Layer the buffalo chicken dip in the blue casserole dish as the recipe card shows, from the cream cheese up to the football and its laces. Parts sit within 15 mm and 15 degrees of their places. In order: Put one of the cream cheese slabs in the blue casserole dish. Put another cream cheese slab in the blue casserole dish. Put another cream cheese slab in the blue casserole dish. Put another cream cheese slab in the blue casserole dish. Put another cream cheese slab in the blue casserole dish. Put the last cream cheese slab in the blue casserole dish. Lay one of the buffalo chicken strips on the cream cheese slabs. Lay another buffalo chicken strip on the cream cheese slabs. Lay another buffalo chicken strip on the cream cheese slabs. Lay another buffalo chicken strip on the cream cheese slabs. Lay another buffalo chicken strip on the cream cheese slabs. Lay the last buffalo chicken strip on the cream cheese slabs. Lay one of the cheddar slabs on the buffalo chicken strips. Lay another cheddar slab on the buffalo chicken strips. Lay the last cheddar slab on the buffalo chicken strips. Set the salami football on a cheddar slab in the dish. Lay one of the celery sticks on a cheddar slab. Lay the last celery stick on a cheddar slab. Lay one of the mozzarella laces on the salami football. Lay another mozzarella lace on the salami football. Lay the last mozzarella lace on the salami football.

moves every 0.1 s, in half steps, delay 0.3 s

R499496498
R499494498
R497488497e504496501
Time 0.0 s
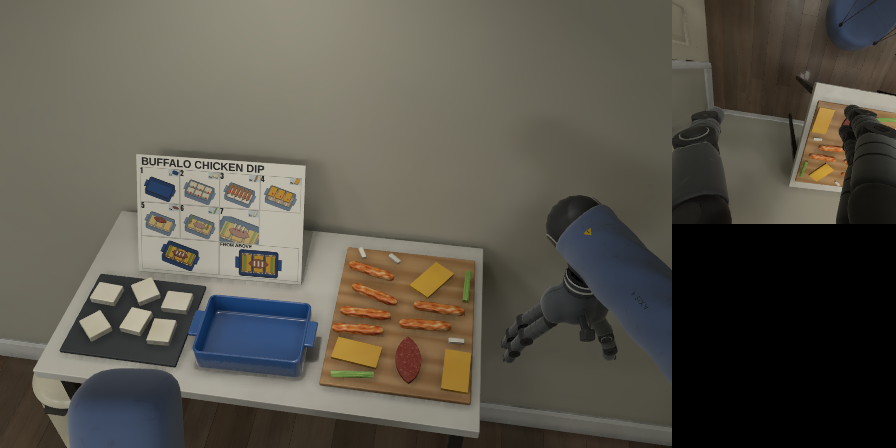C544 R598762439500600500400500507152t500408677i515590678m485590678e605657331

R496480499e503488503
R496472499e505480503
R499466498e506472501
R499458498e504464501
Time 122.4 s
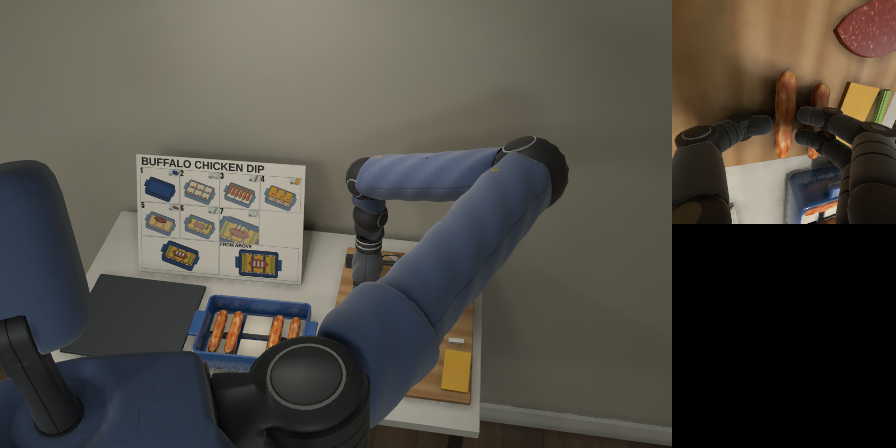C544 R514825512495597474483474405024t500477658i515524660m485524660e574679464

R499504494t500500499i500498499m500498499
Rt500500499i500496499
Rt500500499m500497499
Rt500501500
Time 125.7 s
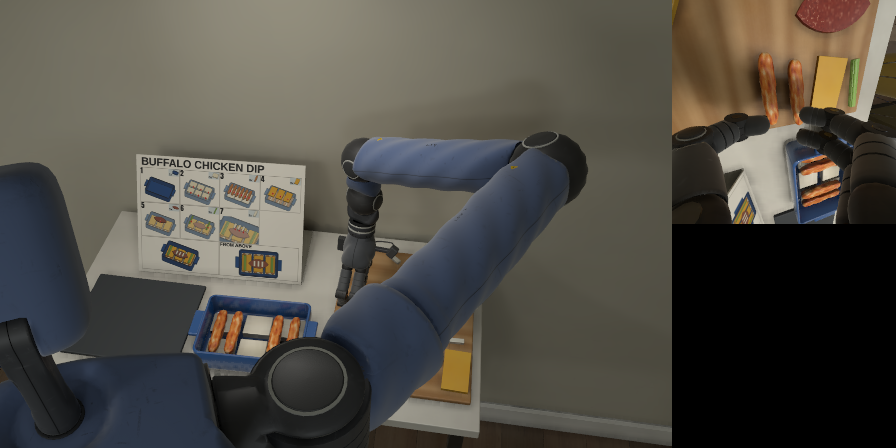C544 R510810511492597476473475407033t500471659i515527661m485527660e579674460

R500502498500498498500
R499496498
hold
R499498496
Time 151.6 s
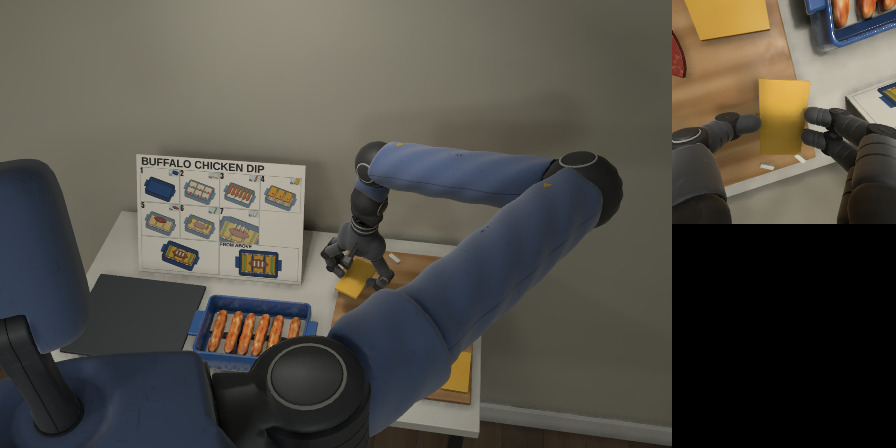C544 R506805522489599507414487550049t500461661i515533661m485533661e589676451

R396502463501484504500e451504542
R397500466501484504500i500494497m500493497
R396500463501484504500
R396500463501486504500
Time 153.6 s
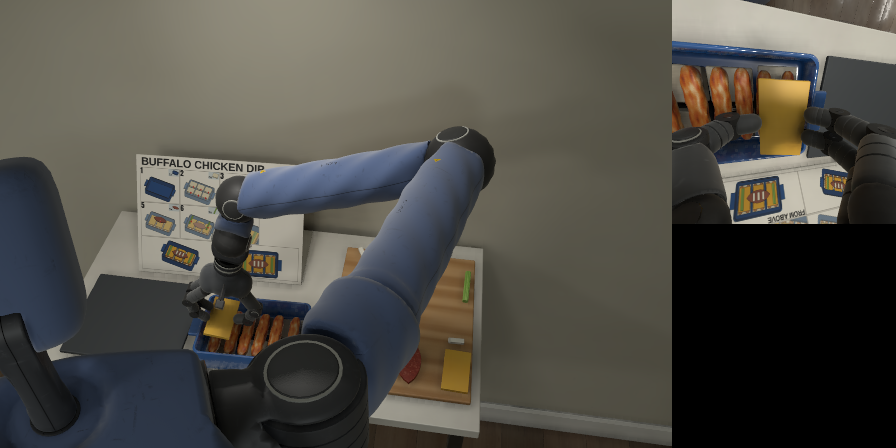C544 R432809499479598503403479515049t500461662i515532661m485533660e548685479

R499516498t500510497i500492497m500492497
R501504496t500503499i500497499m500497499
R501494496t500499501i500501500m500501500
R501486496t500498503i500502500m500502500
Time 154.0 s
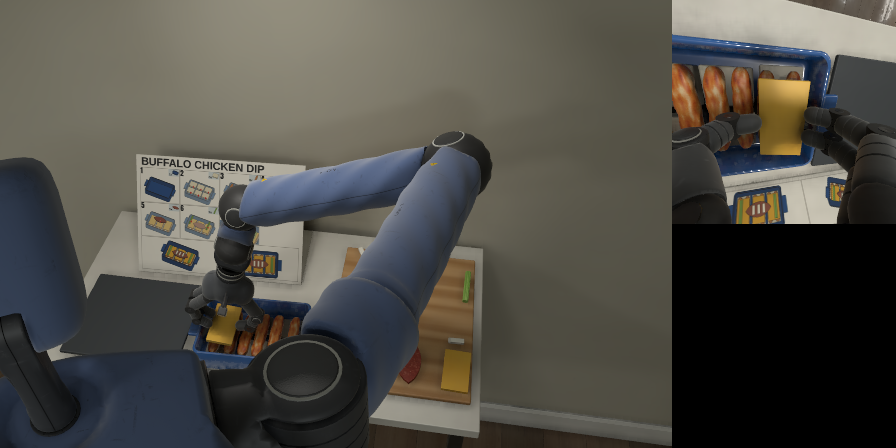C544 R433815499479598503403479515049t500461662i515532661m485533660e548688480

R501484496t500497505i500504502m500504502
R500488498t500497506i500507507m500507507
Rt500499503
Rt500499502m500503505
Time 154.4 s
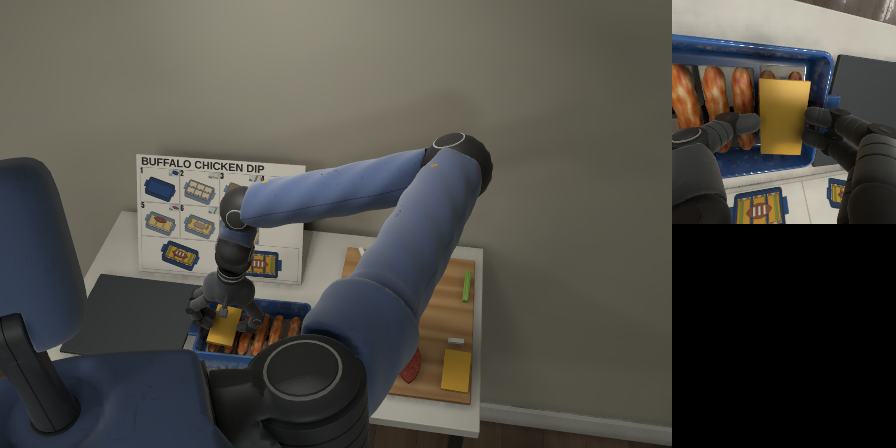C544 R433815499479598503403479515051t500460663i515533661m485533661e548688479

Rt500501498i500500501
R499494498t500500499
R501480496t500502498
R507466496t500499502i500503505m500503505
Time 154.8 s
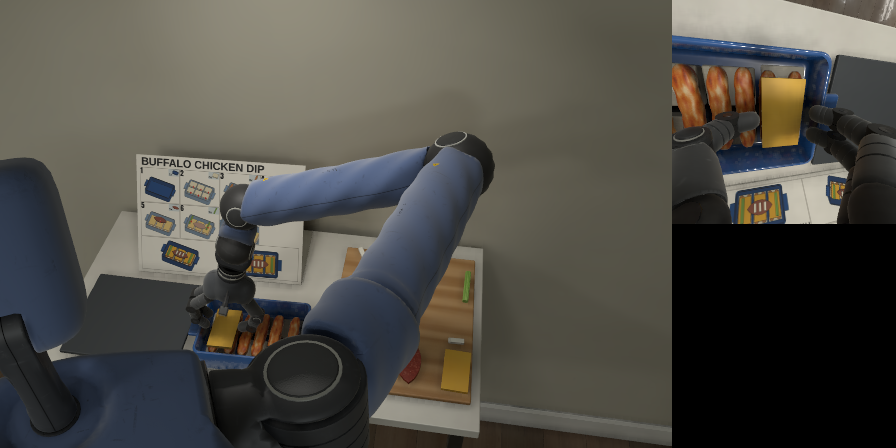C544 R433814499479598503403479515060t500457668i515540667m485540667e548688479

R531456491500500498500t500497504
R561454485501500496500e553464475
R587470479499500496500
R600488478499502496500t500500501i500500501
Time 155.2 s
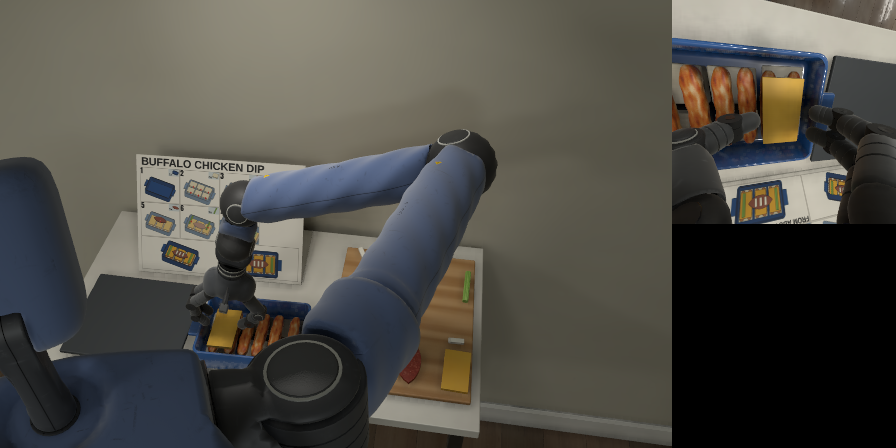C544 R434810498479598503403479515059t500458667i515540668m485540669e550686479

R606500475499502494500
R606502475499502494500e574490445
R604502475497502493500
R604500475497502493500
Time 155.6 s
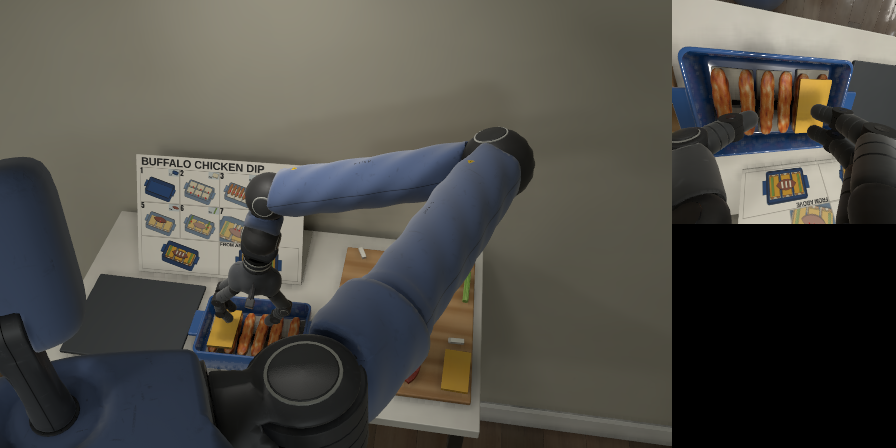C544 R452804495481598503403481515066t500455671i515543672m485543673e565680470

R605502473499502494500
R604502475499502494500e569490432
R606502475497502493500
R604500477497502493500
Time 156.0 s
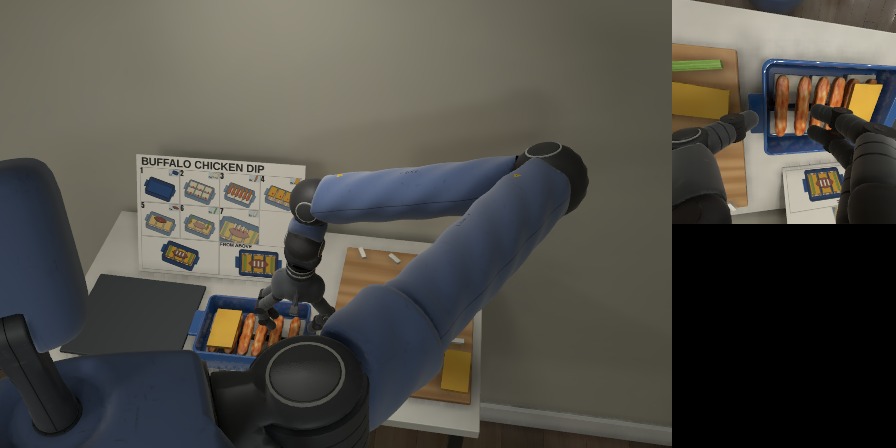C544 R476805489486599503403485517065t500455671i515543673m485543673e582678457

R606502475499502494500
R606502475499502494500
R604500475499502494500
R604500475499502494500
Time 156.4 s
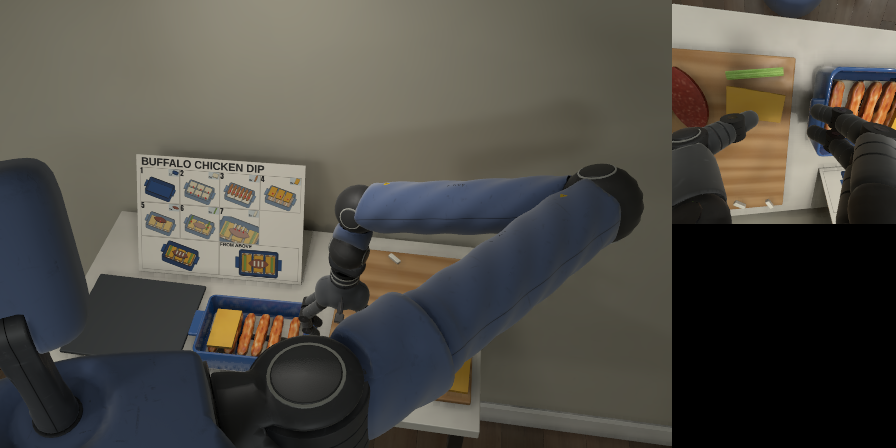C544 R500806484489599502402489518065t500455671i515543673m485543673e597677441

R606500475499502494500
R606500475499502494500
R604502475497502493500
R604504475497502493500
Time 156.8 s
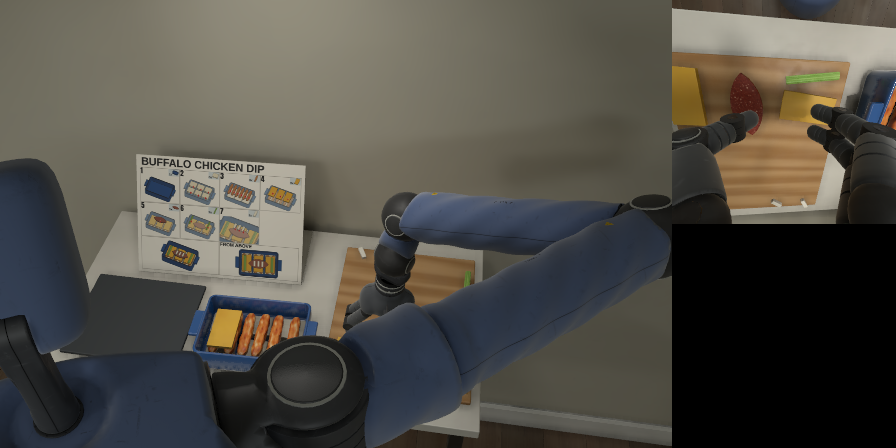C544 R523807479493600502402493520065t500455671i515543673m485543673e610676423

R600510478499502494500
R589516480499502494500
R559522485
R528524492
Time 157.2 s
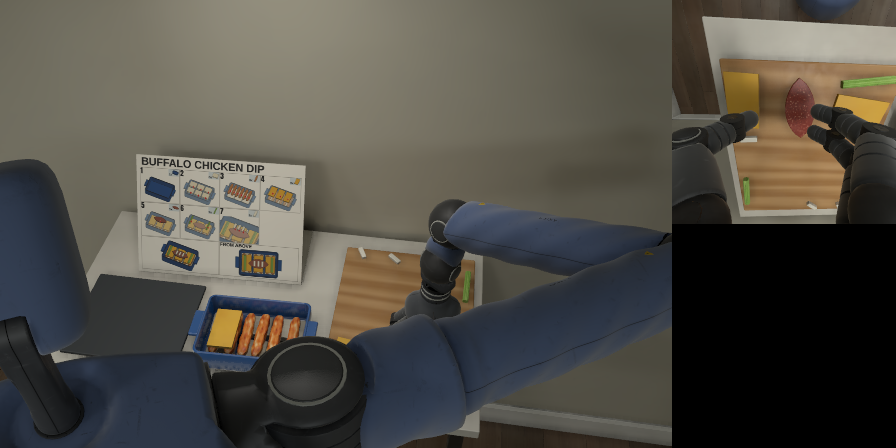C544 R547808474497600500402497521065t500455671i515543673m485543673e618675405

R509514496
R501502496
hold
hold
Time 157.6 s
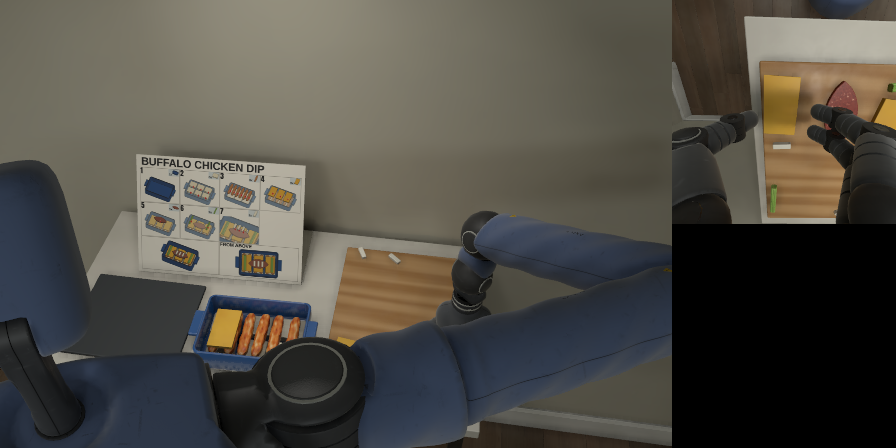C544 R561813471499600500402499522065t500455671i515543673m485543673e621674398

R499508498
R499522498500500498500
R497530497
R496530499
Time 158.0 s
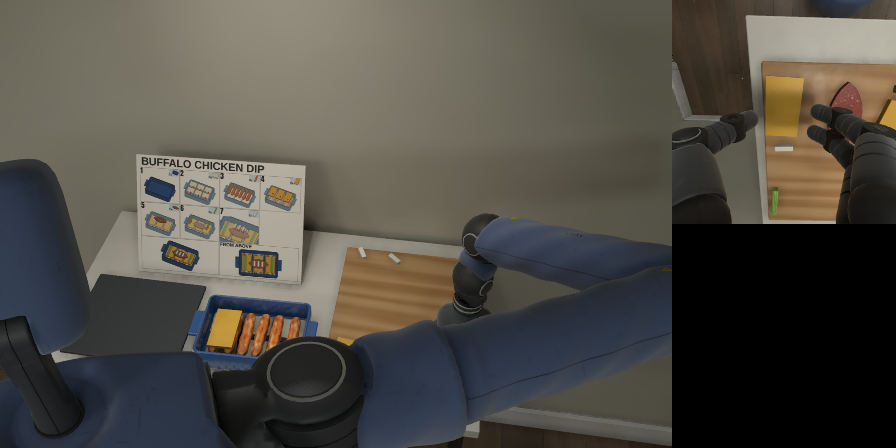C544 R562813470500600500402500522065t500455671i515543673m485543673e621674398

R490520500
R484510498
R477502501
R475498502
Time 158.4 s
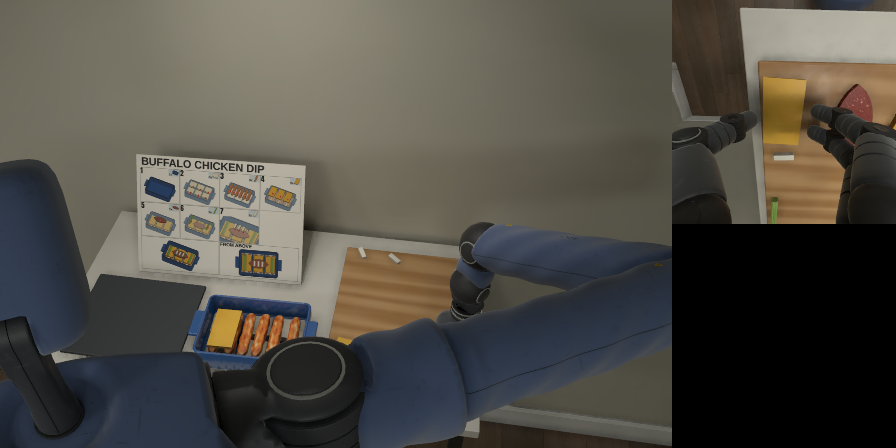C544 R562820471501600500402501522065t500455671i515543673m485543673e619675401

R474496504
R477498503
R485498501
hold
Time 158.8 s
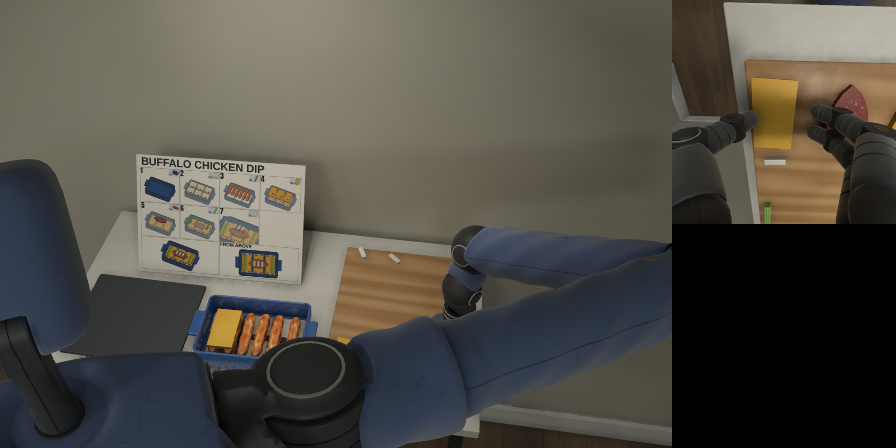C544 R558822471501600500402501522065t500455671i515543673m485543673e618676405

hold
Rt500501500
R499494498
R505482497
R510468494
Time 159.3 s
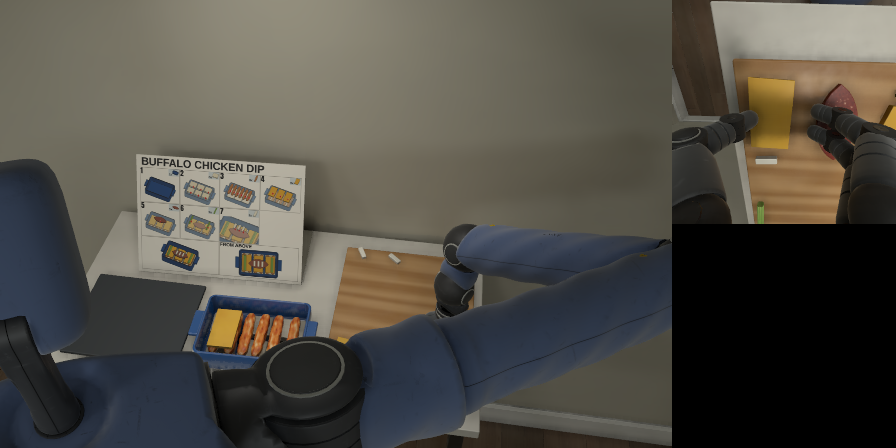C544 R555822472501600500402501522066t500455671i515543673m485543673e617677407

R512460494
R509460496
R503474497
hold
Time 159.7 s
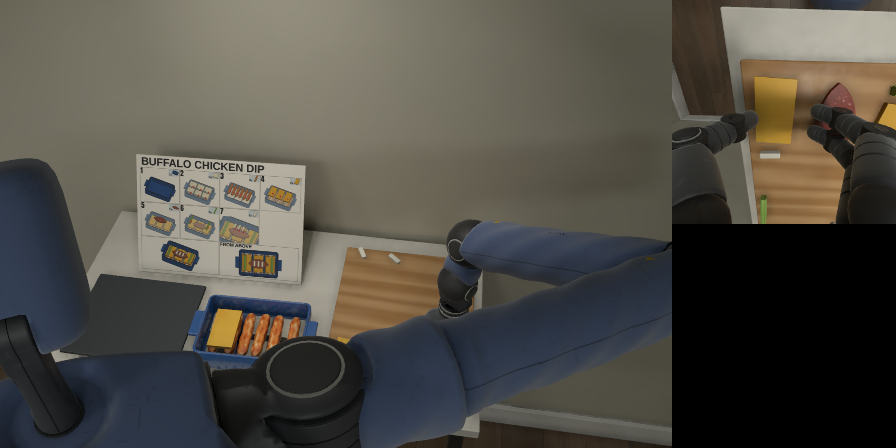C544 R556818472500600500402500522065t500456671i515543673m485543673e618676405

hold
hold
R499496498
R499502494
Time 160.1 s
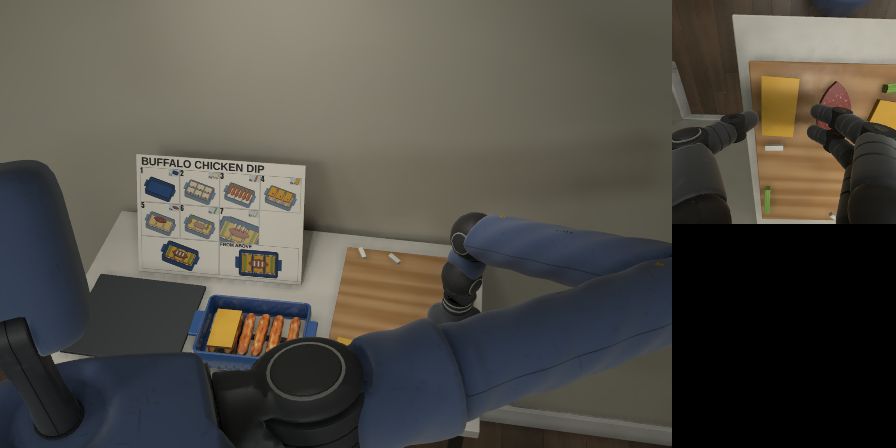C544 R557813471500600500402500522065t500456671i515543673m485543673e619675402

R502516490
R504530491501502502500
R504536493501502504500
R503534495
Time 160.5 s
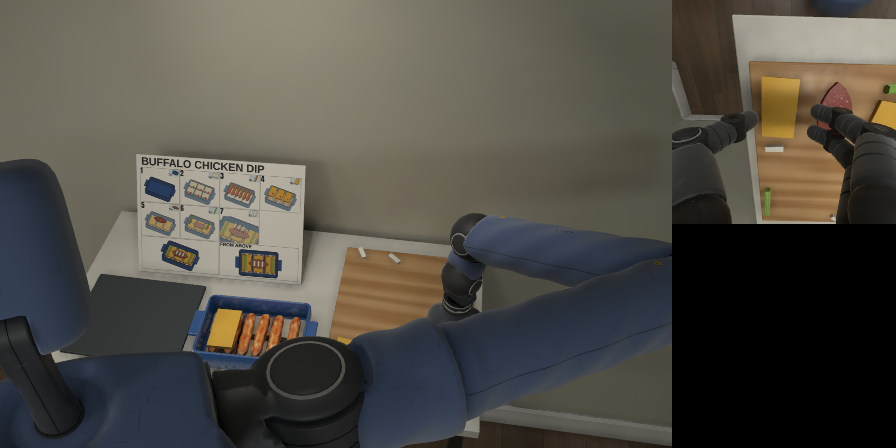C544 R557815471500600500402500522065t500456671i515543673m485543673e619675402

R501526496
R497516495t500504494i500495492m500495492
R497510497t500505492
R497512497i500495493m500496493
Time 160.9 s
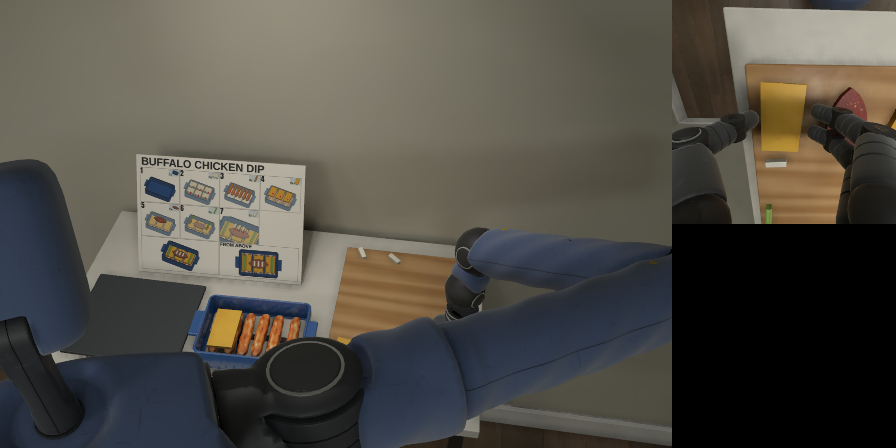C544 R559823470499600500403499523065t500456671i515543673m485543673e619676403

R497510497i500496493m500496493
R497508497501500504500t500502499i500495495m500495495
R497510497503500507500t500503499
R499510498502500509500t500504498i500496499m500496499
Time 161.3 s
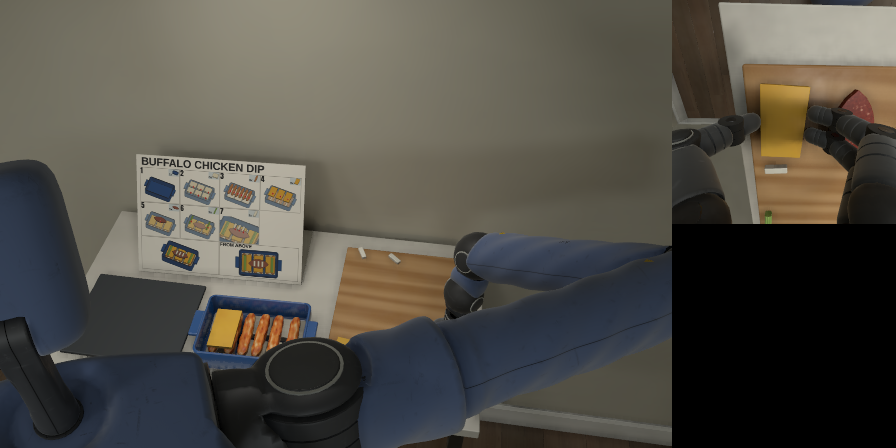C544 R559825470499600500403499523055t500460663i515537665m485537665e618677404

R497510497502500511500t500504503i500499500m500499500
R497508497502500509500t500503505
Ri500499500m500499500
Rt500505501i500496498m500496498
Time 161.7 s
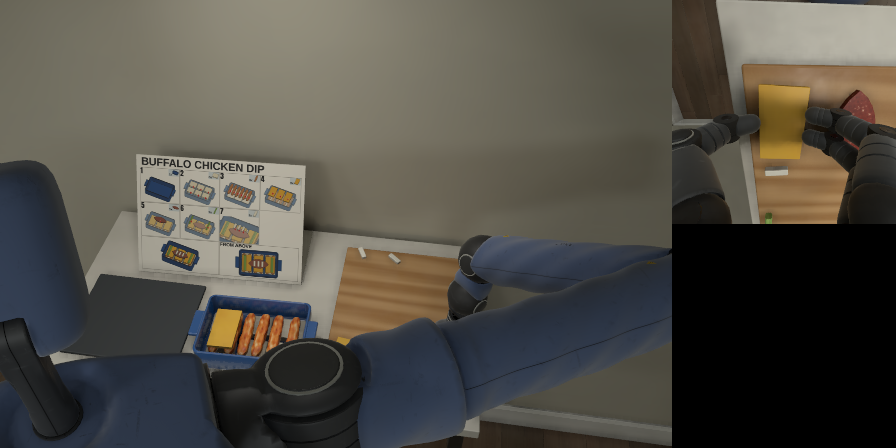C544 R559826470496600501403496523051t500460660i515534661m485534660e619677403

hold
R494508499
R495502497m500497499
R495496497
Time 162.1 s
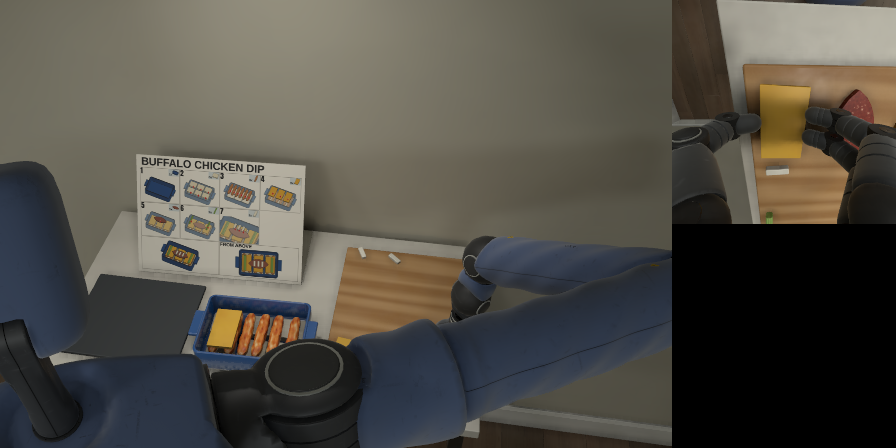C544 R559825470495600502403495523050t500461661i515534660m485534660e619676402

R497492497
R497490497t500506500i500496499m500496499
R497486497
R497472497t500507498i500495499m500495499
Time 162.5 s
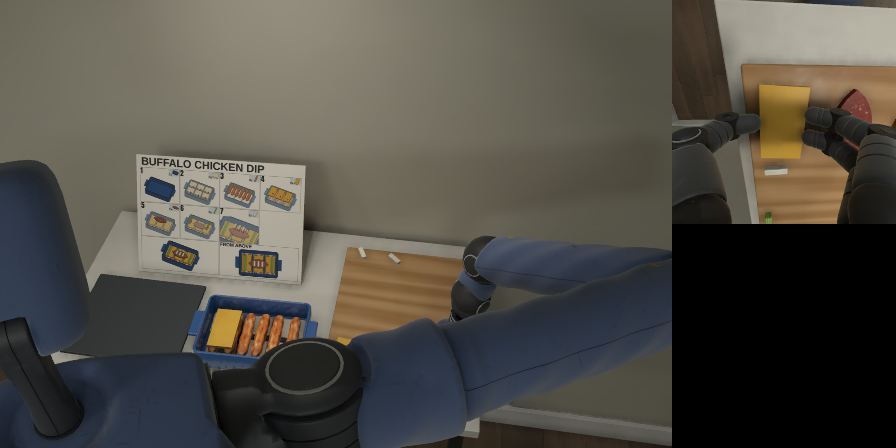C544 R559825470494600502403494523050t500461662i515533660m485533660e619676401

R497448497
R483426502t500508497i500493498m500493498
R461416507499498496500t500509496
R433428513497498493500
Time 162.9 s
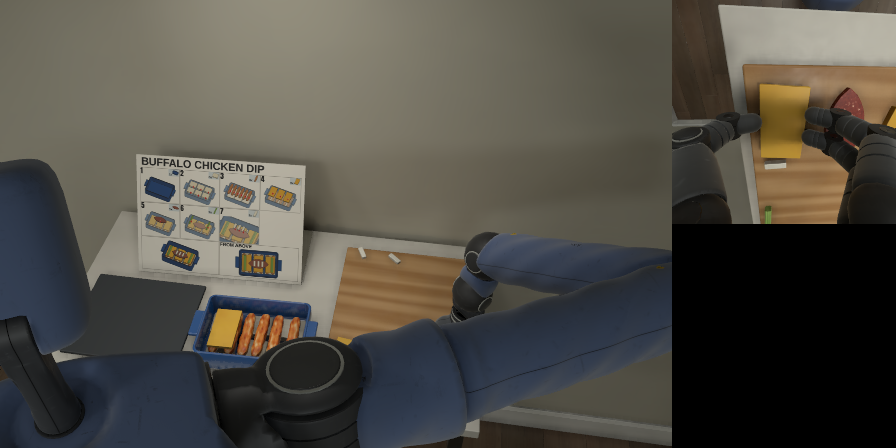C544 R558821470493600502403493523050t500461663i515533660m485533660e620675399

R407454521498498491500
R392482524496498491500t500510496i500491497m500491497
R387498525496498489500e442516626
R388502523498496489500
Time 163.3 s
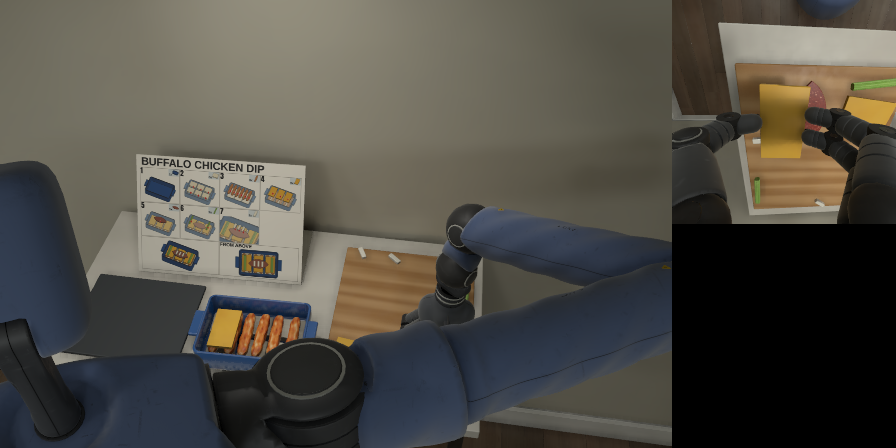C544 R548805472496600502403496522049t500462662i515533661m485533661e620674400

R390498524498496491500t500511496i500490497m500490497
R391502520496498491500
R390502522498498491500t500513495i500489496m500489496
R388502521498496489500e404516611
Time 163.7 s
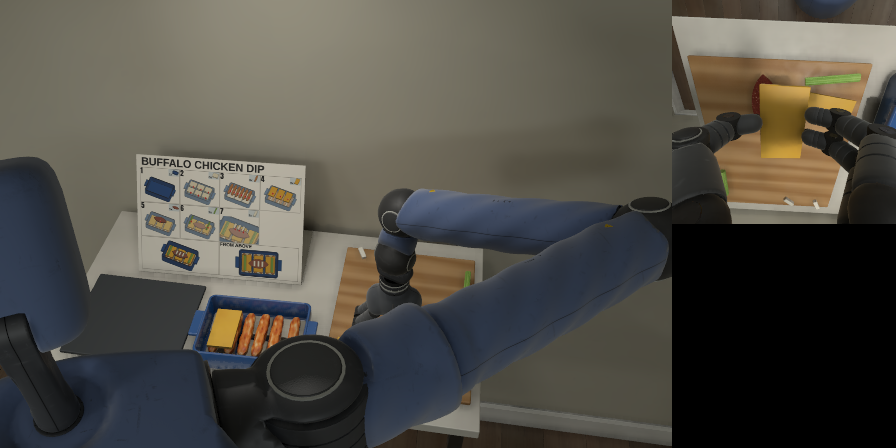C544 R524805478503600500402503520049t500462662i515533661m485533661e608678425

R390502524498496489500e393512609
R390502524500498492500e392512596
R390500522500498492500
R393502520500498492500e382500584
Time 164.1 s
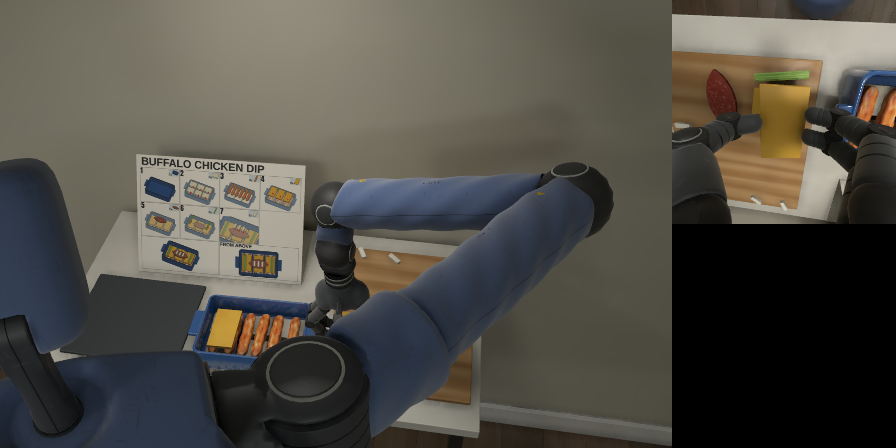C544 R500806484510599498402511517049t500462661i515533661m485533661e588682451

R399502518500498492500e374466582
R416500516500498492500e386450568
R442498511499498494500e413454546
R466496504e451466524
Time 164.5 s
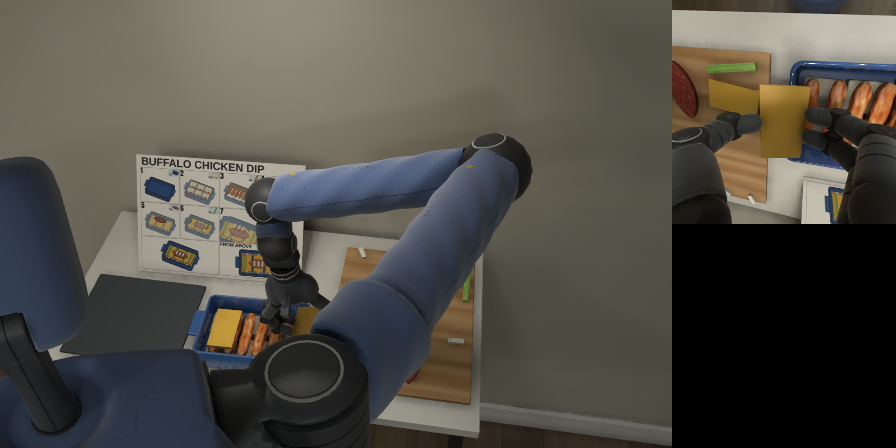C544 R477808489517599497403517516049t500462661i515533661m485533661e562684472

R487496501
hold
hold
hold
